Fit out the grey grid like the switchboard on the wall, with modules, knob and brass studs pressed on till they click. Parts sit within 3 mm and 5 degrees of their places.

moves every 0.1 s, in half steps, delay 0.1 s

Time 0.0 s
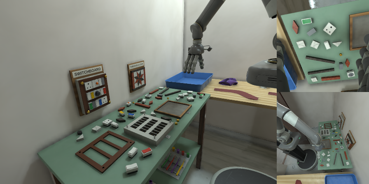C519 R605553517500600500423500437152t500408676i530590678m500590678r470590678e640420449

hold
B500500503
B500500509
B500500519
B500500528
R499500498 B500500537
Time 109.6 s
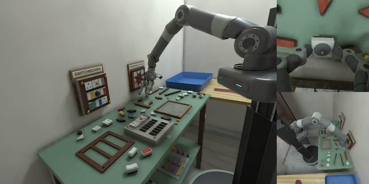C519 R516598544482598505452496412039t500467676i530600675m500529678r470607671e572467477

R502492499
hold
hold
hold
R498492501
R499482498
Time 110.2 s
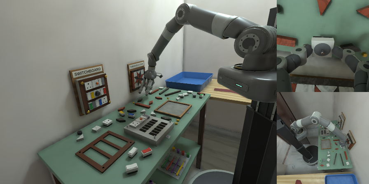C519 R517597544483598505452496412039t500467676i530600675m500529678r470607671e573467477

R499466494500504500500
R498458483499508498500
R497462457498516496500
R494470429498528496500
R494482407496536497500e468444431
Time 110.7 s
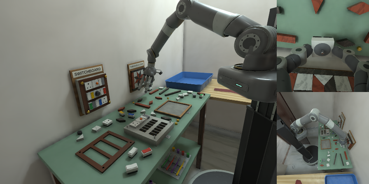C519 R516588537484599506444496417039t500467676i530600675m500529678r470607671e571456469

R493492394496542497500e461450425
R490498389496544495500
R492500388497544495500
R494500387498546496500
R492498388498546496500
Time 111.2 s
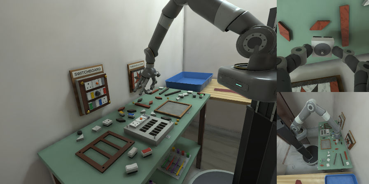C519 R514586508490599509415496447039t500467676i530600675m500529678r470607671e561443446

R492500388498544496500
R492502388499544498500
R490500389501546497500
R492500388501546497500e471494392
R491500386501544497500e478496391
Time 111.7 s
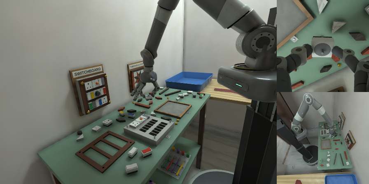C519 R512586477496599512401497489039t500467676i530600675m500529678r470607671e553439420

R491500386502544499500e485498392
R490500389502546499500e489502392
R492500388502546499500e495508391
R492500388504544498500
R491502391504542500500
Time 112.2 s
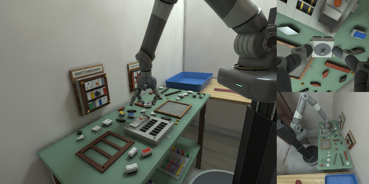C519 R510586446502599515405497532039t500467676i530600675m500529678r470607671e551440389

R492506402504538500500
R494512416503534501500
R496524442503524501500
R497532466502514499500
R498528483500506500500
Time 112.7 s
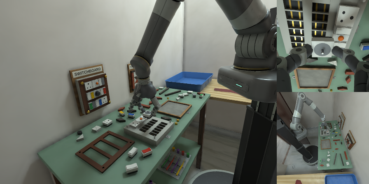C519 R508590423506598518420495559039t500467676i530600675m500529678r470607671e551446370

R500520496
hold
R500502500
hold
R500500500
